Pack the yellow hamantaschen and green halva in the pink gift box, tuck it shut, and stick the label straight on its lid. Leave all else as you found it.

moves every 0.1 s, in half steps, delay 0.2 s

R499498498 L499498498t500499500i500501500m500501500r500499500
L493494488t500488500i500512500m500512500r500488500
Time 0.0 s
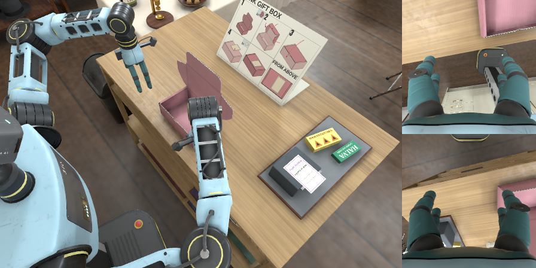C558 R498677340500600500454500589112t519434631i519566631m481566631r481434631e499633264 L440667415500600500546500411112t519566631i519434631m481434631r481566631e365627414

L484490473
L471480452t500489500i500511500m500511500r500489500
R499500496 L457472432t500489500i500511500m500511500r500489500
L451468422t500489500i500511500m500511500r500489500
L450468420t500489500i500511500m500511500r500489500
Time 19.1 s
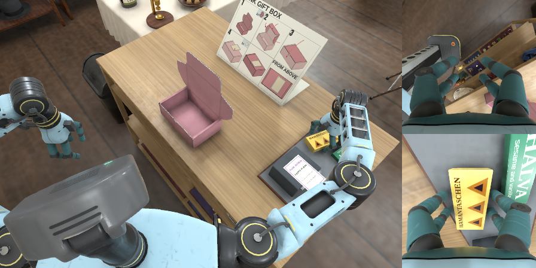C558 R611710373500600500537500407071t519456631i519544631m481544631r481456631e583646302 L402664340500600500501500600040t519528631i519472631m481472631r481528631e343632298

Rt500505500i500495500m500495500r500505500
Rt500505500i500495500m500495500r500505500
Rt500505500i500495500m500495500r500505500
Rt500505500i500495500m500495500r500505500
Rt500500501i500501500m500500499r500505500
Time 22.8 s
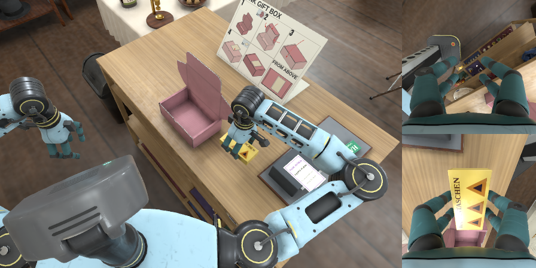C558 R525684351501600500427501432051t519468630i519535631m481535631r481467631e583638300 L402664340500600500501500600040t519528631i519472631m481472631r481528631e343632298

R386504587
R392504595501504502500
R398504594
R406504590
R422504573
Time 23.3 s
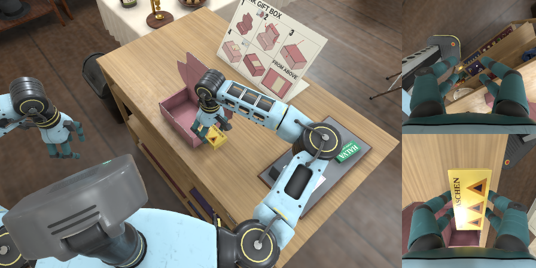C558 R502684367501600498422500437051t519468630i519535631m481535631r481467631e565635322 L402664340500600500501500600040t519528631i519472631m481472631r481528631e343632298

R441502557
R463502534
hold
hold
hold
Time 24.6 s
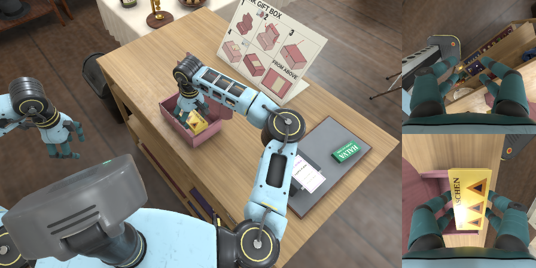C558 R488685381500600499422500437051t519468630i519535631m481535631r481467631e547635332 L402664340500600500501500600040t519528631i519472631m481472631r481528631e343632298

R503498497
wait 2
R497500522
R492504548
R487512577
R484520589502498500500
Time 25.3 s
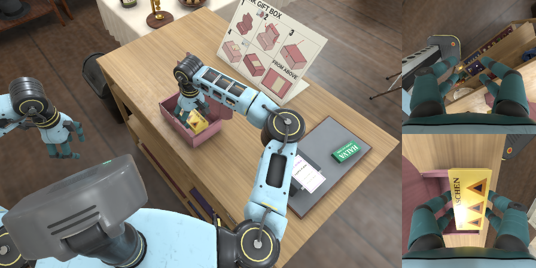C558 R488685382500600499422500438051t519468630i519535631m481535631r481467631e547635332 L402664340500600500501500600040t519528631i519472631m481472631r481528631e343632298

R485542577
R491562553
R495580528
R499586512
R501586502
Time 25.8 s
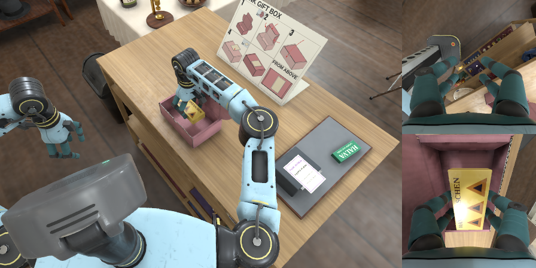C558 R485693397500600499422499437051t519468630i519535631m481535631r481467631e533638336 L402664340500600500501500600040t519528631i519472631m481472631r481528631e343632298

R500578498
R503564497
R503548497
R503530497
hold
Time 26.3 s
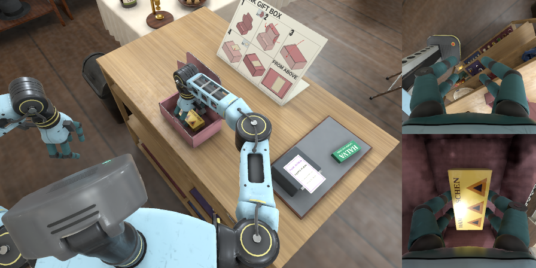C558 R485708398500600500423500437051t519468630i519535631m481535631r481467631e531646337 L402664340500600500501500600040t519528631i519472631m481472631r481528631e343632298

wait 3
R500500498t500512497i500480496m500481496r500518496
Rt500504499i500493499m500493499r500506499
Rt500499500i500501500m500501500r500499500
Rt500497500i500503500m500503500r500497500
Rt500495500i500505500m500505500r500495500
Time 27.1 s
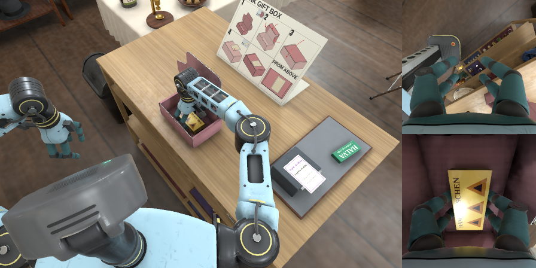C558 R485711398500600500423500437053t519467630i519536631m481535631r481466631e531648337 L402664340500600500501500600040t519528631i519472631m481472631r481528631e343632298

Rt500492500i500507500m500507500r500492500
Ri500505500m500505500r500494500
Rt500497500i500502500m500502500
Rr500499500
Ri500499500
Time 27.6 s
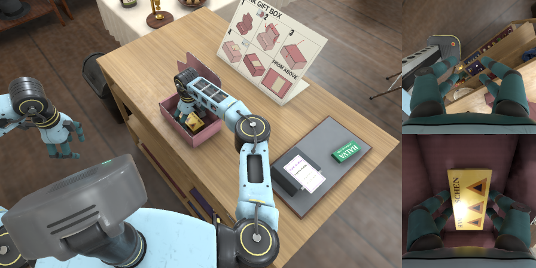C558 R485711398500600500423500437068t519458630i519542631m481542631r481459631e531648337 L402664340500600500501500600040t519528631i519472631m481472631r481528631e343632298

hold
Rt500500501
R503494497
R503474497
R503446497
R501418494
R501396488
R504388468
R512392443
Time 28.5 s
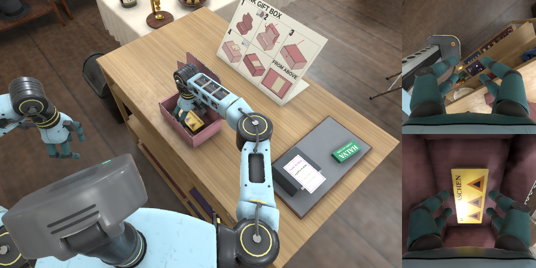C558 R485705398500600500422500437067t519458631i519542631m481542631r481458631e532645337 L402664340500600500501500600040t519528631i519472631m481472631r481528631e343632298

R534416420
R559446401
R580470392e621482452
R591486389
R596492388
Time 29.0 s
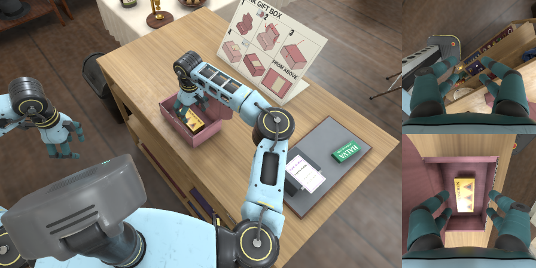C558 R489687387500600501423501437067t519458631i519542631m481542631r481458631e544636333 L402664340500600500501500600040t519528631i519472631m481472631r481528631e343632298

R596496388
R597496390
R601498393496496499500
R609498401496492499500
R618498414496484499500
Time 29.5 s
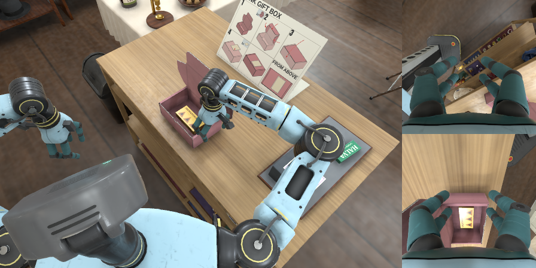C558 R507684366500600502423501437067t519458631i519542631m481542631r481458631e568635319 L402664340500600500501500600040t519528631i519472631m481472631r481528631e343632298

R626498432496474499500
R633498453496466499500
R639500472497458497500
R643500490499452498500
R644500501499448498500
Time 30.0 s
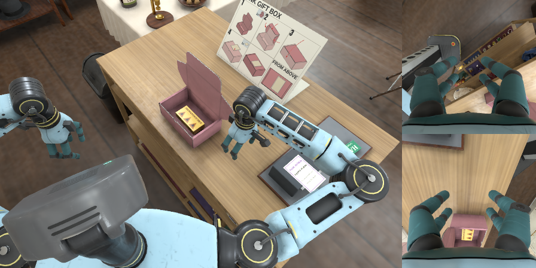C558 R530684351499600501431500428067t519458631i519542631m481542631r481458631e585638297 L402664340500600500501500600040t519528631i519472631m481472631r481528631e343632298

R647498507499446498500
R646498511499446498500
R646500511500444498500
R646500511500444498500
R646498511500444498500
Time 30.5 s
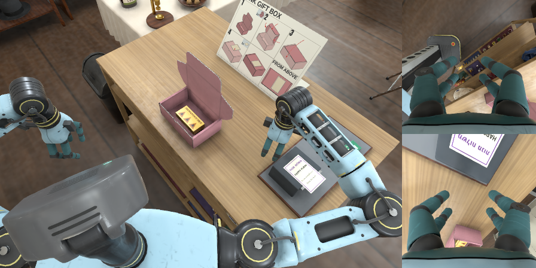C558 R558684351499600500459500409067t519458631i519542631m481542631r481458631e590641282 L402664340500600500501500600040t519528631i519472631m481472631r481528631e343632298

R646498511500444498500
R643500513500444498500
R645500513501444496500
R645502513501444496500
R644506511501444496500
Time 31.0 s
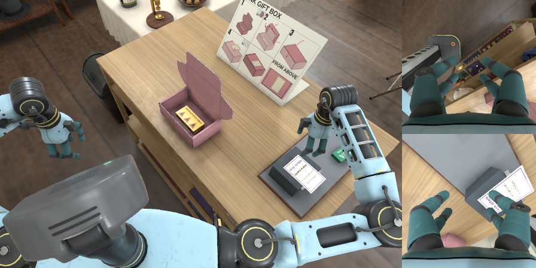C558 R586683354499600500496500400067t519458631i519542631m481542631r481458631e591642279 L402664340500600500501500600040t519528631i519472631m481472631r481528631e343632298

R642512510500446498500e489492543 Le503500503
R635518511501446496500
R627518511503450497500
R605516507503458497500
R582514504501468496500
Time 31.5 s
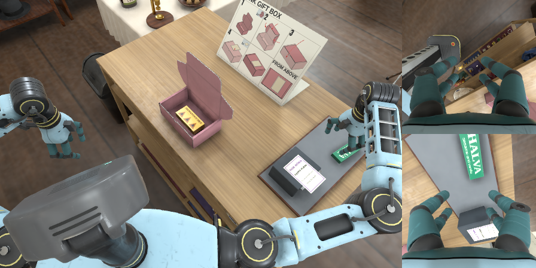C558 R614685357498600499533500406067t519458631i519542631m481542631r481458631e589641286 L402664340500600500501500600040t519528631i519472631m481472631r481528631e343632298

R551508502501480496500
hold
hold
R503500497
hold
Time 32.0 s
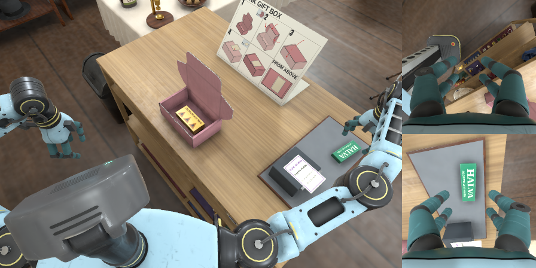C558 R630688359498600500552501415067t519458631i519542631m481542631r481458631e585640297 L402664340500600500501500600040t519528631i519472631m481472631r481528631e343632298

hold
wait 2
R497498497
R495496497
hold
hold
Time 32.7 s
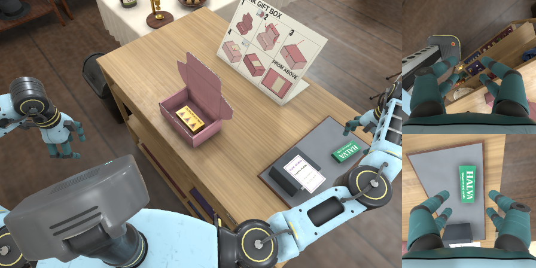C558 R630688358500600500553500415067t519458631i519542631m481542631r481458631e585640297 L402664340500600500501500600040t519528631i519472631m481472631r481528631e343632298

hold
hold
R498520501t500504500i500495500m500494500r500505500
R499544504
R499568506t500505500i500495500r500505500
R501580506500502498500i500496500m500496500r500505500
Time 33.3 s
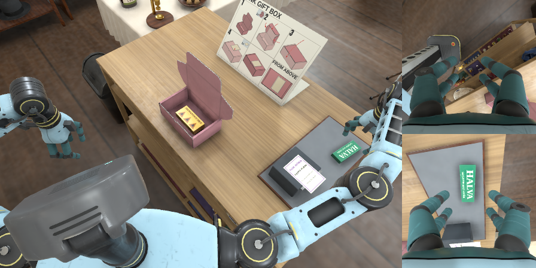C558 R630688358500600500553500415066t519459631i519541631m481541631r481459631e586640296 L402664340500600500501500600040t519528631i519472631m481472631r481528631e343632298

R499580504t500508499i500487499m500488499r500513499
R500574502t500501500i500499500m500499500r500501500
R498562500m500502500r500498500
R498552500
R499534498
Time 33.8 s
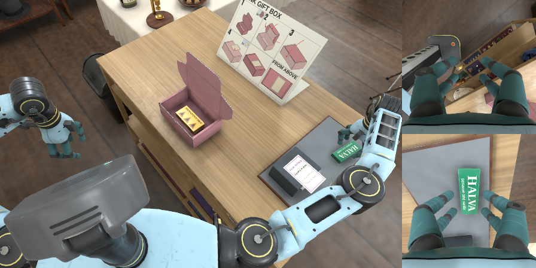C558 R630703360500600500552500415048t519467631i519531631m481531630r481470631e585645298 L402664340500600500501500600040t519528631i519472631m481472631r481528631e343632298

R499518498
hold
hold
hold
Rt500505500i500495500m500495500r500505500
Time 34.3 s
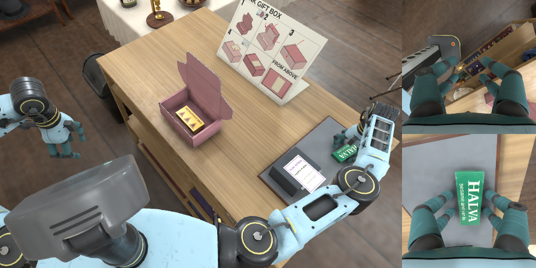C558 R630710360500600500552500415055t519464631i519535631m481536631r481465631e584647299 L402664340500600500501500600040t519528631i519472631m481472631r481528631e343632298

hold
Rt500505500i500495500
Rt500505500i500495500m500495500r500505500
Rt500505500i500495500m500495500r500505500
Rt500506500i500495500
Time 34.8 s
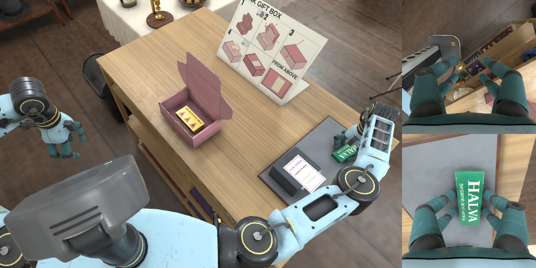C558 R630711360500600500552500415046t519469631i519531631m481532631r481469631e584647299 L402664340500600500501500600040t519528631i519472631m481472631r481528631e343632298

Rt500506500i500495500m500495500r500505500
Rt500501500i500501500m500501500r500505500
Rt500504499i500494499m500495499r500504499
Rt500510497i500484496m500485497r500513497
Rt500516495i500474492m500475493r500521493
Rt500517494i500473491m500474492r500524492
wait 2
R499472498
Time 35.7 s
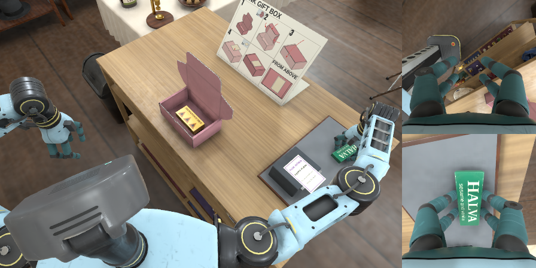C558 R630711360500600500552500415036t519475631i519527631m481527631r481475631e584647299 L402664340500600500501500600040t519528631i519472631m481472631r481528631e343632298

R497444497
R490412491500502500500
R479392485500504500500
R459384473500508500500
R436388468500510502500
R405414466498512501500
